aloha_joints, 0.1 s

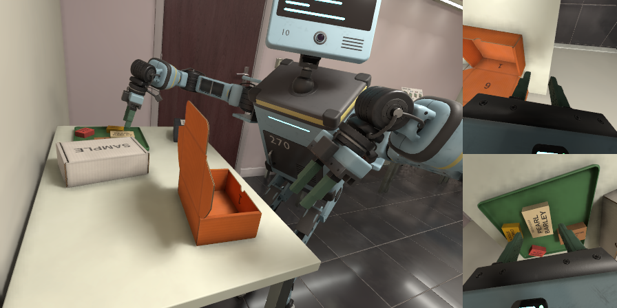R joints 131 82 -88 102 -98 88 -137, 501 -525 900, 25 -11 -96, 39 92 0, 72. L joints 142 61 -87 106 101 -78 15, 554 269 1006, 35 -30 -89, 55 83 -7, 38. Torso joints 306. Base. Camera 1001 445 1253, -71 -59 -38, -68 72 16
[2.471, 1.059, -1.514, 1.842, 1.766, -1.368, 0.256, 0.34, 2.291, 1.436, -1.539, 1.780, -1.706, 1.528, -2.398, 0.66, 0.306, 0.000, 0.000, 0.000]

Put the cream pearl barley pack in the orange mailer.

[2.471, 1.059, -1.514, 1.842, 1.766, -1.368, 0.256, 0.34, 2.258, 1.458, -1.549, 1.804, -1.736, 1.459, -2.391, 0.66, 0.306, 0.000, 0.000, 0.000]
